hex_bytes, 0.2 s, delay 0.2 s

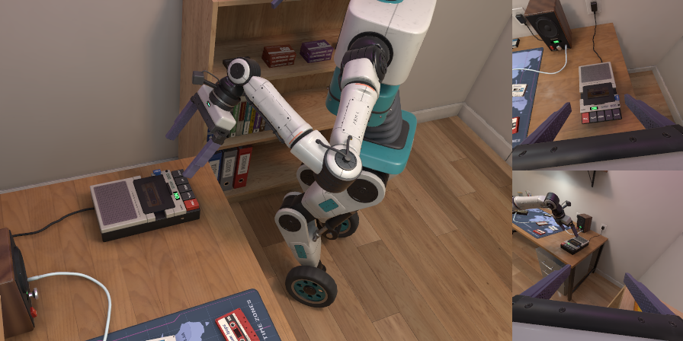R 92 648 1402, -61 48 -63, -76 -11 64, 128. L -74 831 866, -50 83 -22, -40 0 91, 128. Camera 1014, 10 70 70, 99 -13 0

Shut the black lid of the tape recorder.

done
